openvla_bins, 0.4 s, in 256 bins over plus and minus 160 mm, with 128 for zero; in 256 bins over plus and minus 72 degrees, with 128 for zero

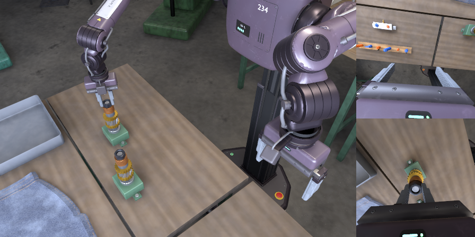R -275 -63 1180, 4 69 72, 98 -17 10, 31. L 218 114 635, 4 69 72, -61 -56 57, 110. Base. Camera 993, -4 -69 -72

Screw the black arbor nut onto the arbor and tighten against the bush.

128 128 128 130 165 167 42 128 128 128 128 128 128 255 128 128 128
